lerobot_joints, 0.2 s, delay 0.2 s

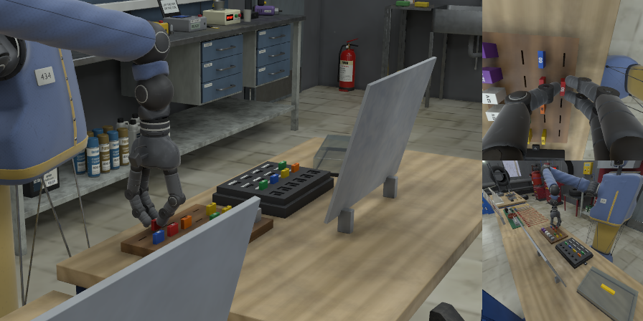R joints 130 59 -133 130 -72 10 -10, 568 -374 54, -1 0 -100, -97 26 0, 5, tips 0 -14 176, 15 14 178, -15 13 178. Torso joints 598. Base. Camera 1141 -1852 624, -25 93 -27, 97 26 1
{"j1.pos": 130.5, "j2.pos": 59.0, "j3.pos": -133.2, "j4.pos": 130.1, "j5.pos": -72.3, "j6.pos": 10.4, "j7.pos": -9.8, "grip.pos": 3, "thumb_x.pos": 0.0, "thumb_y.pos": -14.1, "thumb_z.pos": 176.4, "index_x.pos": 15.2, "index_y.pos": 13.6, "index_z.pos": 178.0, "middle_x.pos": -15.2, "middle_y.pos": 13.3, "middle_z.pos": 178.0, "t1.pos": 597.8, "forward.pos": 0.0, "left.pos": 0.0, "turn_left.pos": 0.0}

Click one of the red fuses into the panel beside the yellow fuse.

{"j1.pos": 133.1, "j2.pos": 54.8, "j3.pos": -130.1, "j4.pos": 129.4, "j5.pos": -73.2, "j6.pos": 16.1, "j7.pos": -6.5, "grip.pos": 0, "thumb_x.pos": 0.0, "thumb_y.pos": -9.0, "thumb_z.pos": 174.2, "index_x.pos": 15.2, "index_y.pos": 9.2, "index_z.pos": 176.8, "middle_x.pos": -15.2, "middle_y.pos": 9.0, "middle_z.pos": 176.8, "t1.pos": 597.7, "forward.pos": 0.1, "left.pos": 0.0, "turn_left.pos": 0.1}
